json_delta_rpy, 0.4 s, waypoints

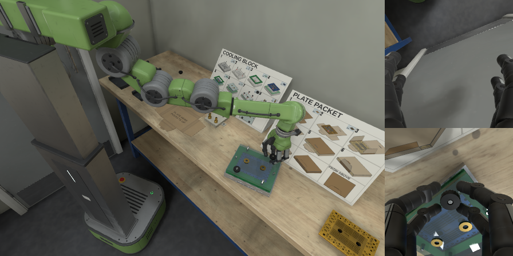R 225 -776 70, 0 0 -100, -70 -71 0, 20, tips 18 -18 146, 18 18 146, -18 18 146, -18 -20 147. L 134 488 -8, 0 0 -100, -70 71 0, 126, tips 18 74 147, 18 -74 147, -18 -74 147, -18 74 147. Base. Camera -447 -696 832, 64 28 -71, 41 -91 0

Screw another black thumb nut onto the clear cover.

{"right": {"position": {"x": -0.9, "y": -0.7, "z": -1.2}, "rotation": {"roll": 0.0, "pitch": 0.0, "yaw": 2.6}, "thumb": {"thumb_x": 0.0, "thumb_y": -0.7, "thumb_z": -0.1}, "index": {"index_x": 0.0, "index_y": 0.3, "index_z": -0.1}, "middle": {"middle_x": 0.0, "middle_y": 0.3, "middle_z": 0.1}, "ring": {"ring_x": 0.0, "ring_y": 2.0, "ring_z": -0.1}}, "left": {"position": {"x": -1.0, "y": 0.1, "z": 0.1}, "rotation": {"roll": -0.1, "pitch": 0.1, "yaw": 0.2}}, "base": {"forward": -0.1, "left": 0.0, "turn_left": 0.0}}
